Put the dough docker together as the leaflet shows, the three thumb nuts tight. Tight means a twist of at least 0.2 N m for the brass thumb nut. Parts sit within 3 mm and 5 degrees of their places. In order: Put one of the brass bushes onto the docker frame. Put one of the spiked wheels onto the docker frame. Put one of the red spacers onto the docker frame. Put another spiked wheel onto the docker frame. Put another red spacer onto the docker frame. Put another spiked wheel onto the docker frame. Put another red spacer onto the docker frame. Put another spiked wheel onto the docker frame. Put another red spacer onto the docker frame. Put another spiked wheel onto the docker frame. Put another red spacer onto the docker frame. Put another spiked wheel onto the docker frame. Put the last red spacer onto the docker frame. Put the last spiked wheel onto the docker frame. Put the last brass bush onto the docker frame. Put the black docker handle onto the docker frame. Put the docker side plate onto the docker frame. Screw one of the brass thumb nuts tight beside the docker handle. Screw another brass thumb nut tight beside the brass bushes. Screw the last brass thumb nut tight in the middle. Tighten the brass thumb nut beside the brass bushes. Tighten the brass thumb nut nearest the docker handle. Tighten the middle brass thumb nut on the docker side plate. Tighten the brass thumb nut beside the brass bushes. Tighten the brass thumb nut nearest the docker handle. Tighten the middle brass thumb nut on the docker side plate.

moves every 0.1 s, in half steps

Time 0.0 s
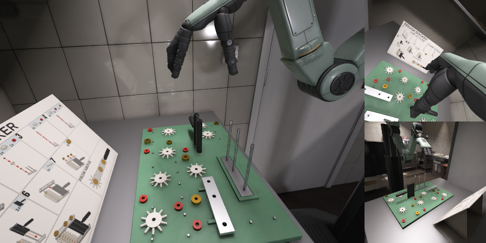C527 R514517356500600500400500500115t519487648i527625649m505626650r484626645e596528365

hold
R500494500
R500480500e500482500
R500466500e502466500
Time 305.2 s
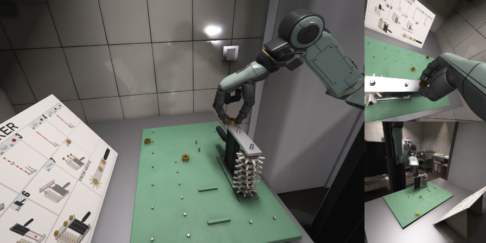C527 R537556368500600500407500536017t519538649i531573649m508575650r486550569e639542372

R500500500500564500500r500502499
R498498500502562500500
R500500500502552498500
R500500502500536498500
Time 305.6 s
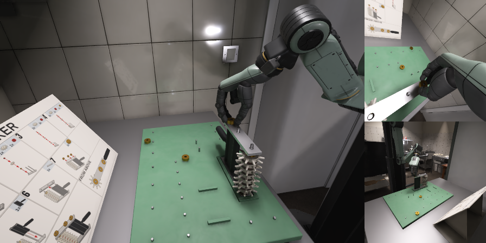C527 R537556367500600501436499577017t519538649i531573649m508574650r486552568e630542369

R500498502500518500500
R500498502500506500500t502510497i499496499
Rt503511497i499495499
Rt502508498i499497499m500495498
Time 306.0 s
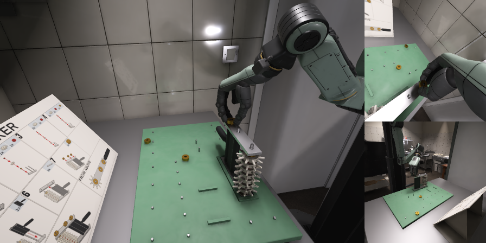C527 R537556368500600500443500582017t519538649i531574650m508574650r486552568e628542368

Rt501506498m500497498
Rt500502500i500499500m500499500
Rt499500500i500501500m500501500
R502498500500498500500
R502500500500496500500t500500499i500501500m500501500
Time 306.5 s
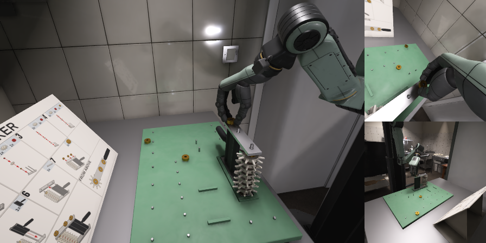C527 R537555368500600500443500582020t519536649i531575650m508575650r486552568e628542368

R500500500500496500500t500499500i500501500m500501500
R500500500500492500500t500497500i500503500m500503500
R500500500500482500500t500496500i500504500m500504500
R500500500500468500500t500498500i500503500r500499501
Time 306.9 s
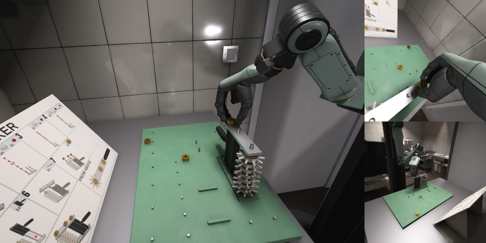C527 R537555368500600501436500577026t519533649i531578650m508578650r486552568e630542369

R502500500500448500500r500498505
R502500500500434500500r500497508
R502500502500430500500r500497508
R500500502498430500500r500499506
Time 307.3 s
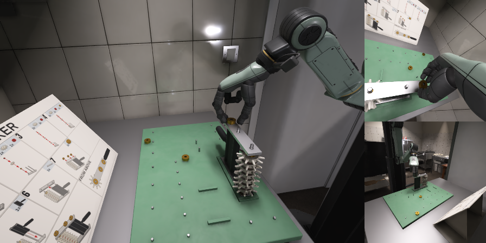C527 R537556368501600501409500541028t519532649i531579650m508580650r486549575e639542372

R500500500498430500500r500500504
R500500500498430500500
R500500500498430502500
R500500500500430502500
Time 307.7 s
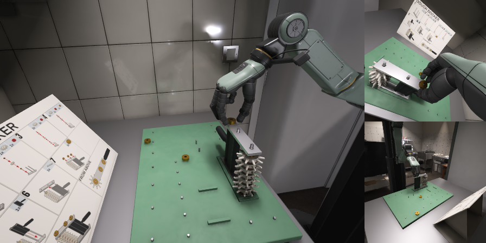C527 R537556368500600500401500489028t519533649i531579650m508580650r486549579e640542372

R500500502500430500500
R498500502500430498500
R498500500500428498500
R500500500498428498500
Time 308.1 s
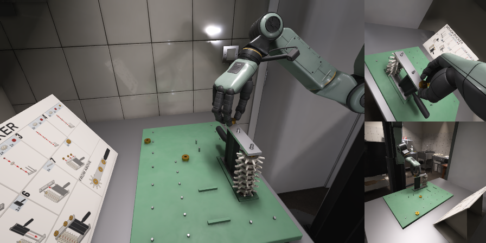C527 R537556368500600501421500439028t519533649i531579650m508580650r486549579e630542374

R500500502498438498500
R500500502500452498500
R500500500500472498500
hold
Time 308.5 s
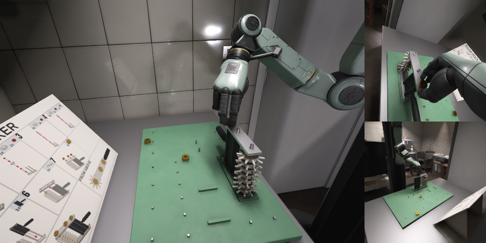C527 R537555368500600501447500415028t519533649i531579650m508580650r486549579e620540377

hold
Rt500501500i500499500m500499500
R500500498t500505500i500496500m500495500
R500500498500502500500t500505500i500495500m500494500
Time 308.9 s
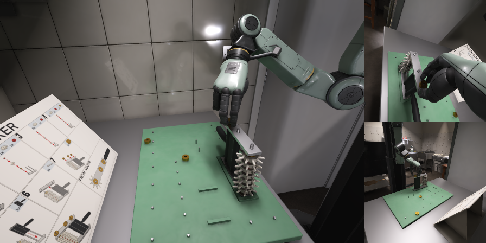C527 R537555368500600500448501415027t519533649i531579650m508579650r486549579e620540377

Rt500505500i500495500m500494500
R500500500500504500500t500499500i500495500m500494500
R500500500500508500500t500502499i500499500m500498499
R500500500500518500500t501507498i499498499m500497498
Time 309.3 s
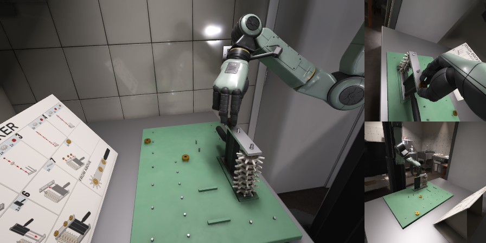C527 R537555368500600500446500416020t519534649i531574650m508574651r486549579e621541377

R502500500500532500500t501513497i499497498m500496497r500500497
R502500500500552502500t502516496i499495498m499493497
R500500500500566502500r500500496
R500500498500572500500t502513496r500500497
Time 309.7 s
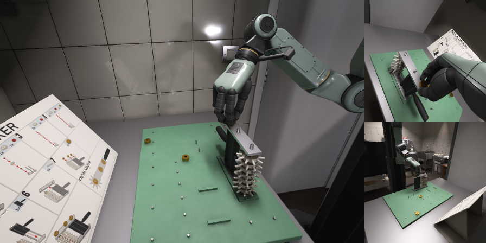C527 R537556368500600500419500442018t519537649i531574650m508574650r486549576e631542374

R500500498500572500500i499494498r500500497
R500500500500572502500r500500497
R500500500502570502500t502513497r500501497
R500498500502570500500
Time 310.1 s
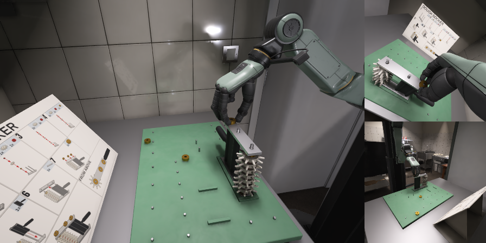C527 R537556368500600500400500492018t519537648i531574649m508574650r486549572e640542372

R500498500500570500500r500501497
R500500500500570500500
R500500500502570500500m500493497r500501497
R500500500502572500500
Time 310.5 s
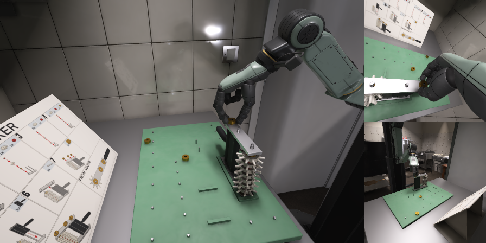C527 R537556367500600500408500538018t519537649i531574649m508574650r486550569e639542372

R500500500500572500500
R500498500500562500500
R500498500500546500500
R500500500500526500500
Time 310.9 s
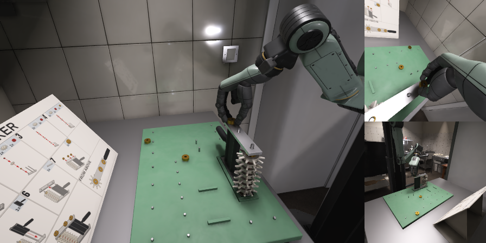C527 R537556367499600500437500577018t519537649i531574649m508574650r486551568e630542369

Rt501511497i499495499r500501499
Rt501509498i499496499m500495498
Rr500501500
hold
Rt501507498i499496499m500496498
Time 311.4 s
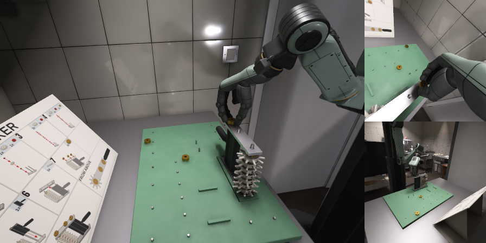C527 R537556367499600500442500582018t519537649i531574650m508575650r486552567e629542368

Rt500503500i500499500m500498500
Rt500499500i500501500m500501500
R500498500500498498500
R500500500500496498500t500499500i500501500
R500500500500496500500t500499500i500501500m500501500
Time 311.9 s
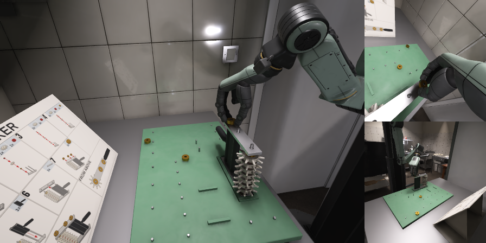C527 R537556367500600500441500581022t519535649i531576650m508576650r486552567e629542368

R500500500500494500500t500497500i500502500m500503500
R502500500500482500500t500497500i500503500m500504500
R502500502500468500500r500499501
R500500502500452500500r500498505
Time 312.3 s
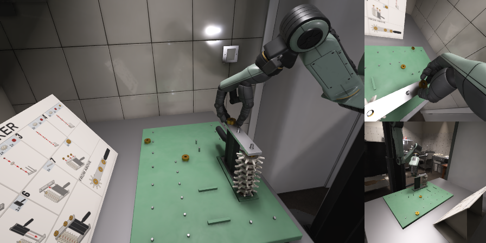C527 R537556367501600500427500568028t519532649i531579650m508580650r486551568e632542370

R500498500500436502500r500499506
R502500500500430502500r500499506
R502500500500430500500r500499506
R500500500498430500500r500498505
